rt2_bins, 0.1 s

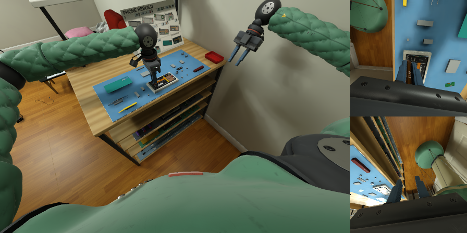R 614 -455 157, -20 46 -86, -91 -41 0, 34. L 659 -33 86, 0 0 -100, 96 28 0, 12. Base. Camera 130 -21 505, 54 -13 -83, -24 -97 0

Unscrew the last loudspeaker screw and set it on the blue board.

0 128 128 128 128 128 128 175 128 127 126 128 128 129 254 128 128 128
